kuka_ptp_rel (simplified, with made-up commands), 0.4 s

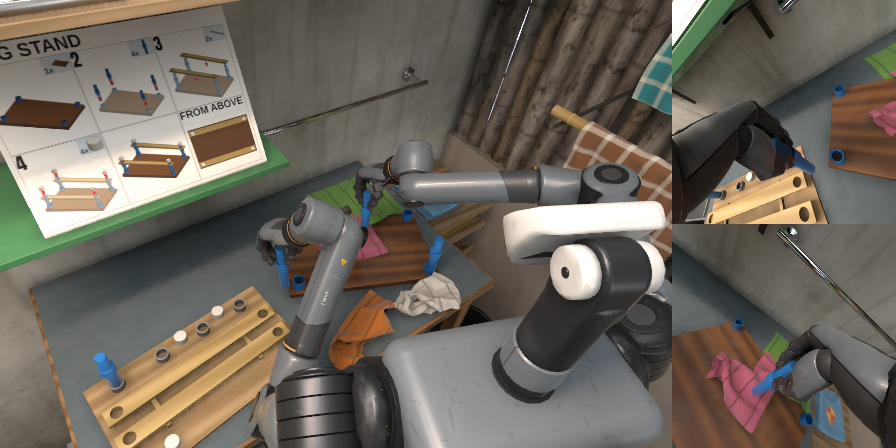R joints 84 51 -86 101 59 -52 61, 648 -26 987, 0 0 -100, 94 35 0, 12, tips 17 33 124, 25 62 125, 6 62 125, -13 56 121. L joints 18 11 -21 122 -17 -115 52, 514 205 982, 0 0 -100, -80 -59 0, 11, tips 16 -33 123, 25 -58 125, 6 -63 125, -13 -54 121. Torso joints 657. Base. Camera -116 283 1730, 67 -20 -71, -23 -97 7

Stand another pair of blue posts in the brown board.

R: PTP_REL {A1 -1.25, A2 4.91, A3 -0.04, A4 -3.14, A5 2.92, A6 2.23, A7 -4.16}
R: GRIP(0.0)
L: PTP_REL {A1 6.50, A2 -7.67, A3 -2.77, A4 -10.98, A5 -6.42, A6 0.06, A7 4.37}
L: GRIP(0.1)
